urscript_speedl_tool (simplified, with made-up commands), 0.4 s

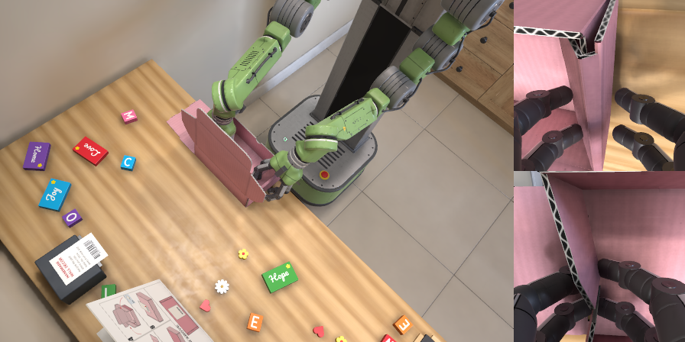R 16 1123 654, -9 100 2, 70 8 -71, 0, tips 19 -8 146, 18 5 145, -18 2 143, -18 -11 145. L 159 1093 499, -45 88 -16, 65 21 -73, 35, tips 18 20 147, 18 -30 147, -18 -21 147, -18 20 146. Base. Camera 1140, 11 89 45, 99 -13 0

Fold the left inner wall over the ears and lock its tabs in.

right: speedl(in_tool([0.000, 0.000, 0.000, 0.00, 0.00, 0.00]), a=5)
right: rq_move(255)
right: set_thumb([0.000, 0.000, 0.000])
right: set_index([0.000, 0.000, 0.000])
right: set_middle([0.000, 0.000, 0.000])
right: set_ring([0.000, 0.000, 0.000])
left: speedl(in_tool([0.001, 0.005, 0.028, 0.21, 0.58, -0.12]), a=5)
left: rq_move(197)
left: set_thumb([0.000, 0.000, 0.000])
left: set_index([0.000, 0.013, -0.002])
left: set_middle([0.000, 0.003, -0.001])
left: set_ring([0.000, 0.000, 0.000])
set_base([0.000, 0.000, 0.000])
